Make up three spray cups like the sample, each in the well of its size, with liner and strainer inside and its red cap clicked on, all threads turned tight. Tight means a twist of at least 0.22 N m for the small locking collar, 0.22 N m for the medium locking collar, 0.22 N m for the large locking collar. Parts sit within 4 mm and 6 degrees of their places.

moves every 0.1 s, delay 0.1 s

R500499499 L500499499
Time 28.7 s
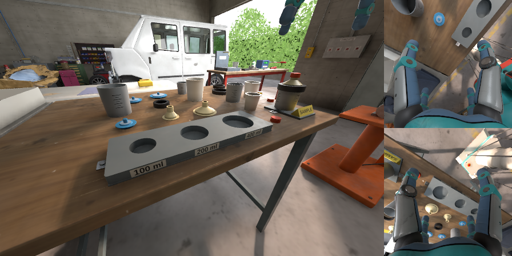C528 R553486312501600500403501476126t500427623i572500623m500572623r428500623e618424282 L447464308500600500597500525126t500573623i573500623m500427623r427500623e398425257 E486528

E496510
E488532
E479557
E474569
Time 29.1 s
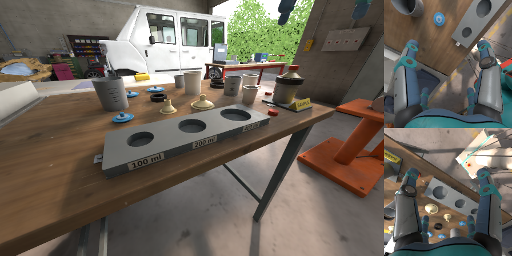C532 R550485313501600500404501473126t500427623i572500623m500572623r428500623e616423286 L445463307500600500596500527126t500573623i573500623m500427623r427500623e397424255 E484532

E478559
hold
hold
hold
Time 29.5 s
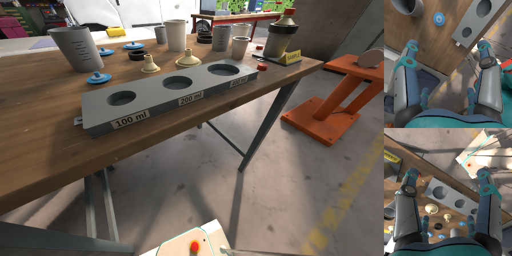C546 R543480320501600500406501465126t500427623i572500623m500572623r428500623e611418298 L439458304500600500593500535126t500573623i573500623m500427623r427500623e395419248 E479545

hold
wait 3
R501496499 L501496499
R501490499e503503505 L501490499e498501504
R500483499e504501509 L501482499e496498507
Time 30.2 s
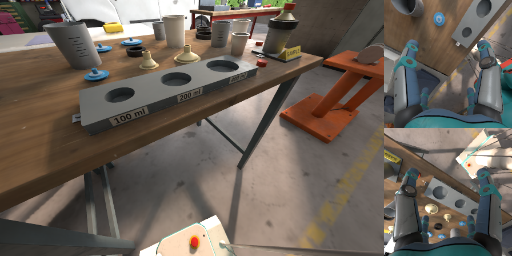C546 R543479320501600500406501465126t500427623i572500623m500572623r428500623e611418298 L438458304501600500593500536126t500573623i573500623m500427623r427500623e395419248 E479546

R500477500e503495509 L500476499e497493506
R501472499e502492507 L500472499e499489505
R501473498e502491506 L500474499e500487504
R501476499e501489505 L501476499e500486504
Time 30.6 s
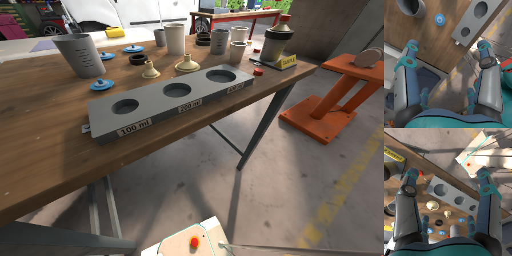C546 R542478320501600500406501465126t500427623i572500623m500572623r428500623e612424302 L438456304501600500593499536126t500573623i573500623m500427623r427500623e395424251 E479546

R500478500e500488505 L501478499e500486503
R500479500e500488505 L500479499e499486503
R500478499e500489505 L500478499e500486503
R500480499e500492506 L501480500e500488504
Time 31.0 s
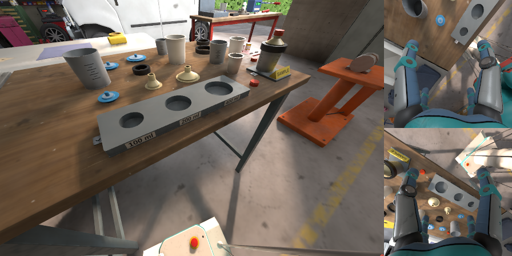C546 R543478320501600500406501465126t500427623i572500623m500572623r428500623e613428304 L438456304500600500593500536126t500573623i573500623m500427623r427500623e395426252 E479546

R500486499e500495507 L501486499e498491504
Re501501506 Le497498503
hold
hold
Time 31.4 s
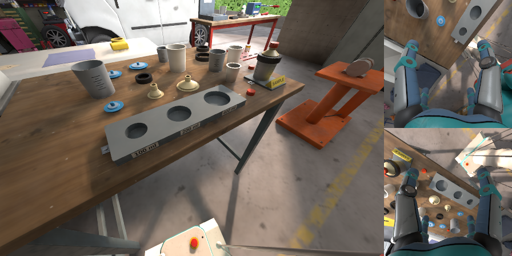C546 R542480320501600500406501465126t500427623i572500623m500572623r428500623e613435306 L438459304500600500593500536126t500573623i573500623m500427623r427500623e394431254 E479546

hold
hold
R505504501500494500500t500505500i495500500m500495500r505500500 L500505499t500495500i495500500m500505500r505500500e498499497
R511511503500488500500t500512500i488500500m500488500r512500500 L500515500e496498495
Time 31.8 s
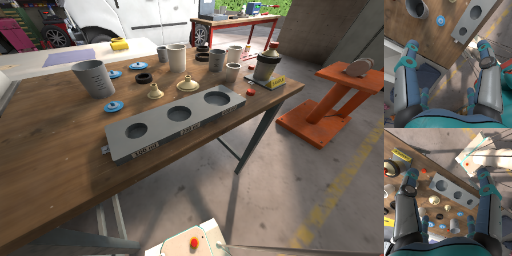C546 R542480320501600500406501465126t500427623i572500623m500572623r428500623e613435307 L438459304500600500593500536126t500573623i573500623m500427623r427500623e394432254 E479546

R519518506500481500500 L501526499t500495500i495500500m500505500r505500500e493499493
R525525508501475500500t500509499i490500499m500490499r510500499 L501536498t500497501i494500502m500505502r506500502e491505495
R532533510501472500500t500506500i490500500m500490500r510500500 L500547499t500484503i475500504m500525504r525500504e490515499
R535537511500472501500t500506500i489500500m500489500r511500500 L500554499t500497501i493500501m500507501r507500501
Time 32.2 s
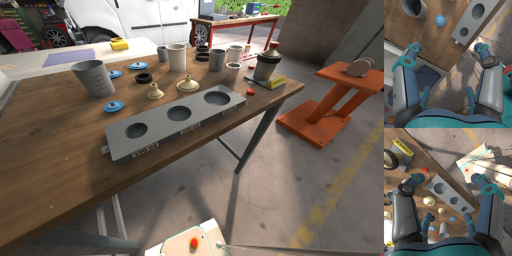C546 R550488323501600500419501441107t500440623i560500623m500560623r440500623e619439303 L439470304500600500593500536120t500567623i566500624m500433624r434500624e391432252 E479546

R533535511500472501500t500506500i490500500m500490500r510500500 L500557499t500487502i479500501m500522501r521500501
R529529509501472500500t500506500i496500500m500496500r504500500 L500557499t500508498i513500497m500487497r487500497
R521521506501477500500t500507500i496500500m500496500r504500500 L500557499e493534505
R514514504500484500500t500500501i493500500m500493500r507500500 L501556499i516500497m500484497r484500497
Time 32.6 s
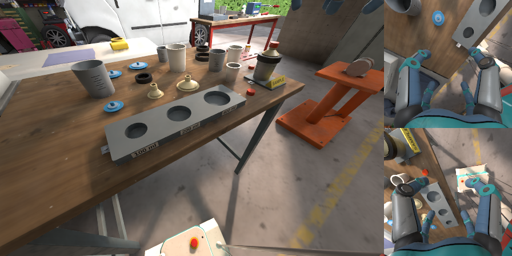C546 R563503327500600500450500414089t500447623i549500623m500549623r451500623e628443295 L438494304500600500593500536094t500557626i550500626m500450626r450500626e387443253 E479546

R507506502500491500500t500512500i475500496m500475496r525500496 L501549499
Rt500503500i500500499m500500499r500500499 L501541499t500501499
Rt500502499i506500500m500506500r494500500 L500530498
L500520499
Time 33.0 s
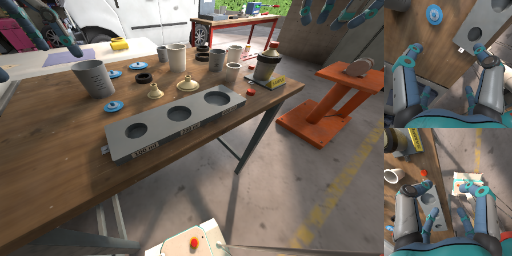C546 R567507329499600500464499407066t500456624i535500622m500535622r465500622e630444293 L438516304500600500593500536118t500566624i566500624m500434624r434500624e386455255 E479546

L500510499
hold
hold
hold
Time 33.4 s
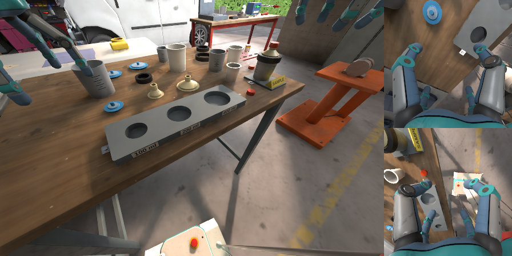C546 R567507329500600500464500407080t500453623i547500623m500547623r453500623e630444293 L438522304500600500593500536119t500566623i566500623m500434623r434500623e386459256 E479546

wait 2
R500498499 L501497499
L501496499
hold
R501498499
